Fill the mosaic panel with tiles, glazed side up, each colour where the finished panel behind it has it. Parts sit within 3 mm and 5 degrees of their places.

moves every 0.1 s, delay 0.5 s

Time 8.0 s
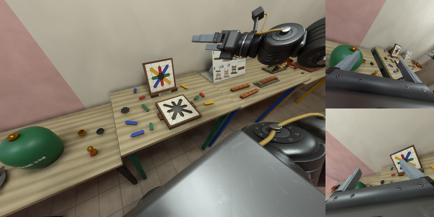C547 R536537362428516567567541562110e641531285 L343578258522512597590460485110e370597150 E468547

hold
R500498500 L500498500
R500493500e500493500 L500493500e500493500
R500485500e500485500 L500485500e500485500
R500477500e500478500 L500477500e500478500
R500472500e499474500 L500472500e499474500
R500471500e499474500 L500471500e499474500
R500474500e500475499 L500474500e499475500
R500477500e500478500 L500477500e500478500
R500479500e500479500 L500479500e500479500
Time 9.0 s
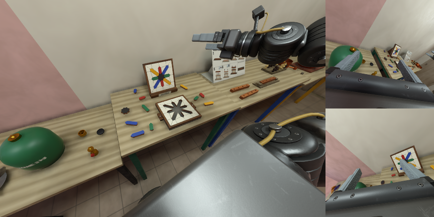C547 R536536362428516567567541562110e641530285 L343578258522512597590460485110e369596150 E468547

R500480500e500480500 L500480500e501480500
R500480500e500479500 L500480500e501479500
R500478500e500478500 L500478500e501478500
R500478500e500478500 L500478500e501477500
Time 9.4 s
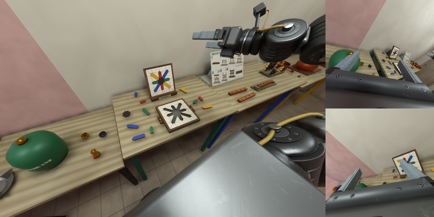C547 R536535362428516567567541562110e641529285 L343577258522512597590460485110e369595150 E468547

R500477500e500477500 L501477500e500477500
R500478500e500478500 L501478500e501478500
R500482500e501480500 L500482500e502480500
R500490500e501487500 L500490500e502486500
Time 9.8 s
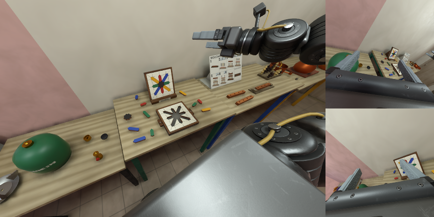C547 R536535362428516567567541562110e641529285 L343577258522512597590460485110e369595150 E468547

hold
L500500500
hold
hold
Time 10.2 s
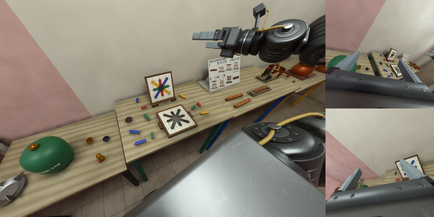C547 R536535362428516567567541562110e641530285 L344577258522512597590460485110e369596150 E468547

hold
B500500499
B500500495
B500500486
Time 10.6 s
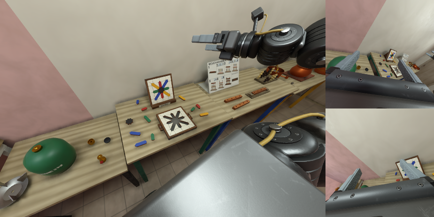C547 R536537362428516567567541562110e641531285 L344579258522512597590460485110e370597149 E468547

B500500475
R502500500 B500500465
Re500495495 L501499501 B500500457
B500500449
L501499501 B500500440
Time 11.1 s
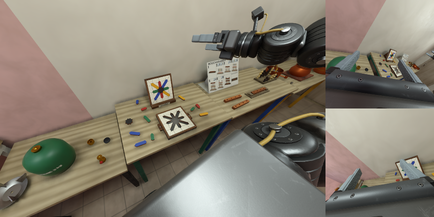C547 R536537362428516567567541562110e641531285 L343578258522512597590460485110e370597150 E468547

R501499499e499495496 L500500501 B500500433
Re499494495 B500500427
L501500501 B500500424
B500500418
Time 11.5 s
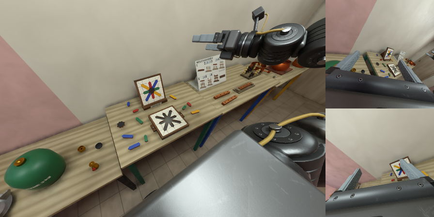C547 R536537362428516567567541562110e640531287 L343578258522512597590460485110e371597147 E468547

B500500417
B500500415
B500500414
B500500414
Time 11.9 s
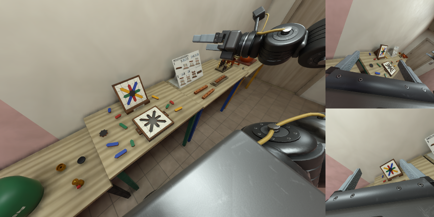C547 R536537362428516567567541562110e639528287 L344578258522512597590460485110e371597146 E468547

B500500417
B500500421
B500500425
B500500430
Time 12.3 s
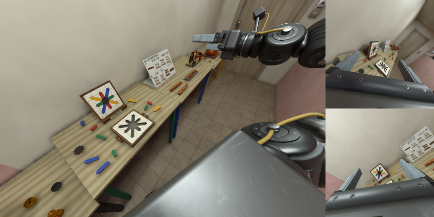C547 R536537362428516567567541562110e639528287 L344578258522512597590460485110e372597145 E468547

B500500436
B500500443
B500500452
R499500500 L499500499 B500500461
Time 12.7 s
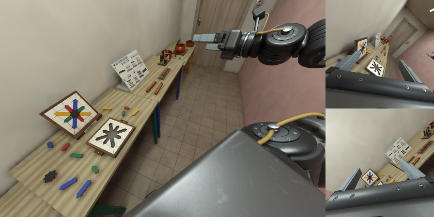C547 R536537362428516567567541562110e639528286 L344578258522512597590460485110e371597146 E468547

Re501504503 B500500470
L499500498 B500500479
R499500500e500506505 B500500489
R498500500e501507506 L500500498 B501500501
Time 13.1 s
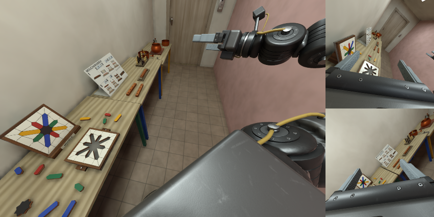C547 R536537362428516567567541562110e639528285 L344578258522512597590460485110e371597147 E468547

B505500514
B510500529
L498500500 B516501543
R497501503 B520501556
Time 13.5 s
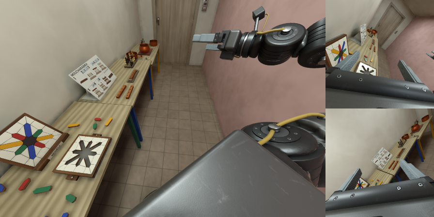C547 R536537362428516567567541562110e641529284 L344578258522512597590460485110e370597149 E468547

L498501500 B524501565
R497500501 B526502571
L499500499 B527502576
L499500499 B528502578
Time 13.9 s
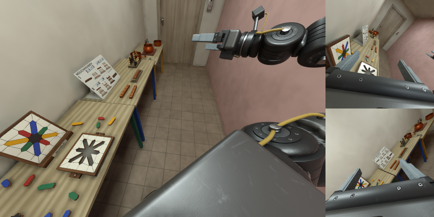C547 R536536362428516567567541562110e641531286 L343578258522512597590460485110e369597150 E468547

B528502576
B526502572
B524502566
B521501555
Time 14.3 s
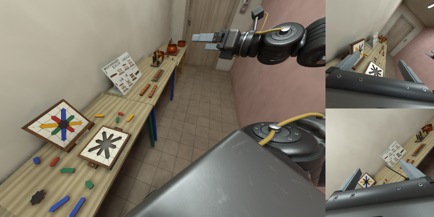C547 R535537362428516567567541562110e641531286 L343578257522512597590460485110e370597149 E468547

B516501542
R503499499 L502499500 B511501530
B506500517
R504499498 L502499501
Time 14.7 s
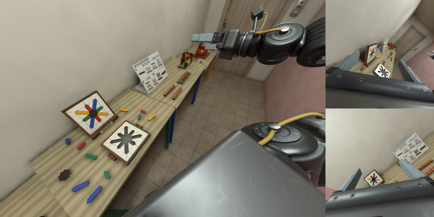C547 R535537362428516567567541562110e643531281 L343578257522512597590460485110e369597151 E468547

R503500498
hold
hold
hold
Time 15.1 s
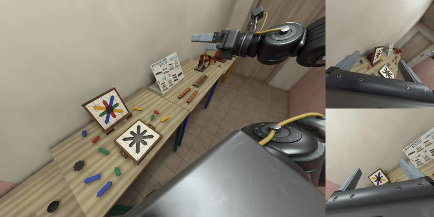C547 R535537362428516567567541562110e642531284 L344578257522512597590460485110e370597149 E468547

E503501
E521504
E551510
E584516
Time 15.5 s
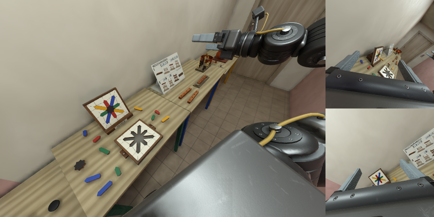C547 R536536362428516567567541562110e641531285 L343578258522512597590460485110e369597150 E468547

E605520
E606521
E586517
E554511
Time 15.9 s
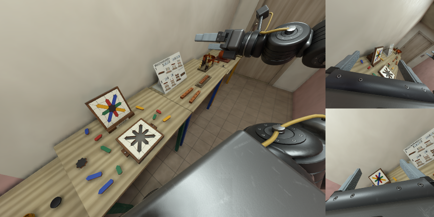C548 R541536360430516570569541560110e643531280 L345578264525512596590460481110e367597154 E470547

hold
hold
hold
hold
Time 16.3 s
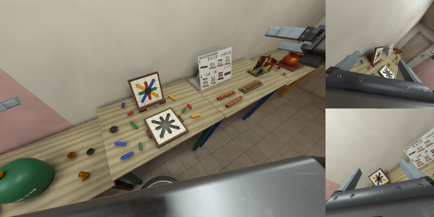C552 R590535334463516592587541528110e653529219 L372576323561512578575460447110e349595214 E493552

hold
hold
L503500494499500503460
L507502487498499506500
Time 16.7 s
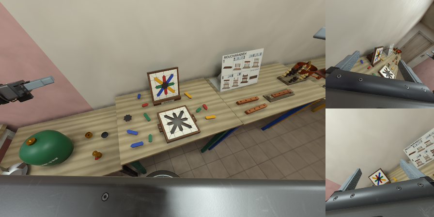C554 R604534321476516596590541516110e650528199 L386576339571512569567460438110e349594234 E501553

L516509477497499509500
L524519471496500510500
L532531470496500511500
L535539475496500511500
L537546481496500511500
L536548486495501511500
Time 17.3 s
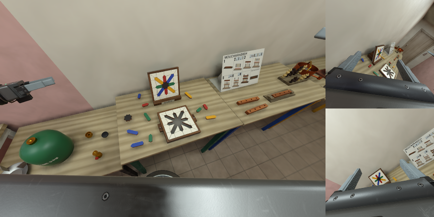C554 R604534321476516596590541515110e650528198 L389577335570518569570463439087e349594231 E501553

L535551490495501511500
L535552493495501511500
L534553497496501510500
L532552500496501510500
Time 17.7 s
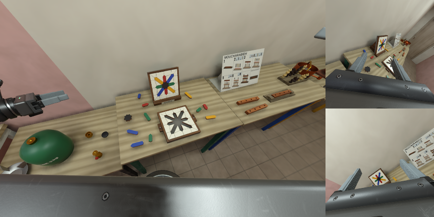C554 R604534321476516596590541515110e650528199 L402591325566531569575471441070e352601225 E501553

L531553503495501511500
L530553507495501511500
L529554511495501511500e522529527
L526554514495501510500e528532527
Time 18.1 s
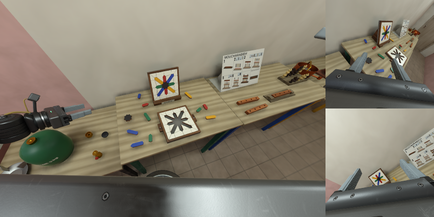C554 R604534321476516596590541515110e650528199 L415611322561544566578478442070e356606224 E501553

L524553519495502510500e530531530
L521553524495502510500e531528533
L517550531495502510500e531524537
L512547536494502510500e529518541
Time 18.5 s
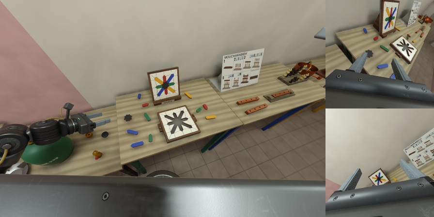C554 R604534321476516596590541515110e650528199 L426628324556555562580485442070e360612230 E501553

L505538539494502510500e524509544
L500530538494502510500
L497518530495502509500
L497510519496502507500
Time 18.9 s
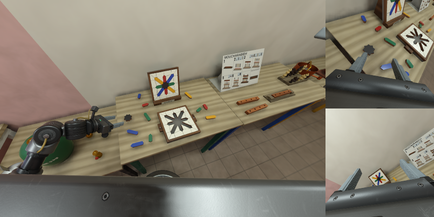C554 R604534321476516596590541515110e650528199 L435651333548567557580493440070e374627244 E501553

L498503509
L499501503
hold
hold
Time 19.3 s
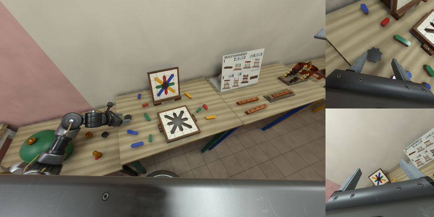C554 R604534321476516596590541515110e650528198 L437663346542576551579497439070e381629256 E501553

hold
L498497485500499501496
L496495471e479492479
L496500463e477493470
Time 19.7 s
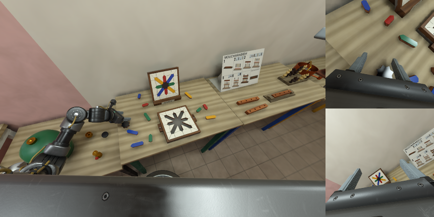C554 R604534321476516596590541515110e650528199 L436665350539579548578500437070e383627264 E501553

L498507467e484497470
L500509479500500499500
hold
hold
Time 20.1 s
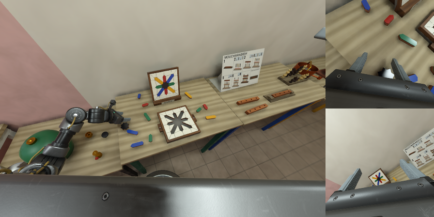C554 R604534321476516596590541515110e650528198 L436664347538579548578500438066e382627263 E501553

hold
hold
L501506498
L502513497500499500500
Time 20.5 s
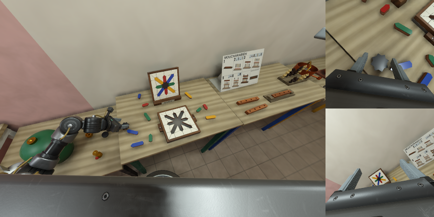C554 R604534321476516596590541516110e650528199 L435666336538579549579500438066e376626252 E501553

L502517497
L502514498
L500509499
hold
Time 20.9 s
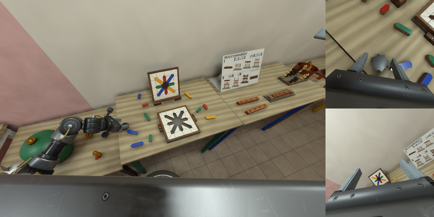C554 R604534321476516596590541515110e650528199 L435667336538579549579500438066e376626252 E501553

L500501500
L500500500500500500474
hold
hold
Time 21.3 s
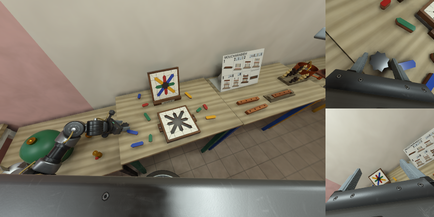C554 R604534321476516596590541515110e650528199 L436672335538579549579500439066e378629249 E501553

hold
hold
hold
L502494500
